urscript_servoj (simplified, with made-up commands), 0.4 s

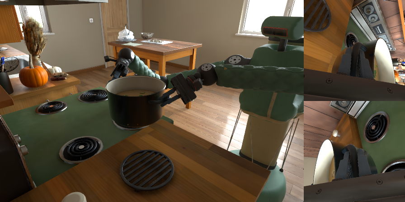R joints 57 54 -22 91 78 -64 41, 946 -506 173, 78 43 -44, 0 -71 -70, 15. L joints 108 18 -98 93 47 -49 122, 942 -188 174, 80 -42 -43, 1 -71 70, 14. Torso joints 501. Camera 1444 250 492, -65 -63 -43, -70 71 0
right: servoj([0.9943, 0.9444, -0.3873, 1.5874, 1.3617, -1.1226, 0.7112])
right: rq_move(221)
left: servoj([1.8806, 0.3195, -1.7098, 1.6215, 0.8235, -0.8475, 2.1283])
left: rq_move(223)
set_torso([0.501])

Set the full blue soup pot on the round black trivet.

right: servoj([1.0877, 0.8085, -0.4735, 1.5516, 1.2427, -1.1108, 0.7825])
right: rq_move(255)
left: servoj([1.8828, 0.4092, -1.7217, 1.5727, 0.8920, -0.7441, 2.0061])
left: rq_move(255)
set_torso([0.504])
